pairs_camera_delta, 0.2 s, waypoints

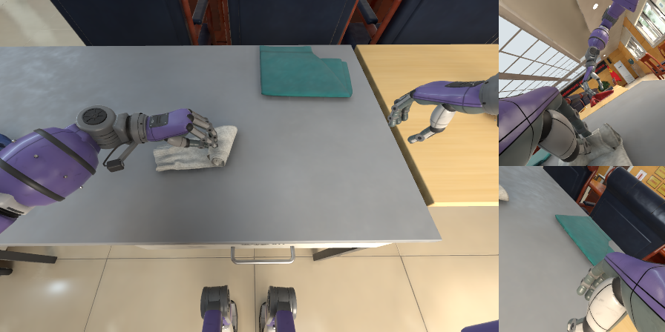R 342 -81 437, 1 50 87, -41 -79 46, 37, tips 15 21 124, 21 72 125, 4 73 125, -12 72 121. L -94 -55 479, 68 29 68, -73 42 54, 0, tips 14 -38 124, 22 -53 126, 3 -52 127, -13 -48 122. Base. Head 0 60. Camera 1190, 0 -50 -87

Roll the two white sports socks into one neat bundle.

R: position x=+0 y=+0 z=+0 grip=+1 thumb thumb_x=+0 thumb_y=-1 thumb_z=+0 index index_x=+0 index_y=+1 index_z=+0 middle middle_x=+0 middle_y=+0 middle_z=+0 | L: position x=-1 y=+0 z=+0 rotation rx=+0.0 ry=-0.1 rz=-0.2 grip=-1 thumb thumb_x=+8 thumb_y=-45 thumb_z=-27 index index_x=-4 index_y=+29 index_z=-15 middle middle_x=+2 middle_y=+18 middle_z=-10 ring ring_x=+0 ring_y=+0 ring_z=+0 | base forward=+0 left=+0 turn_left=+0.0 | head pan=+0.0 tilt=-0.1
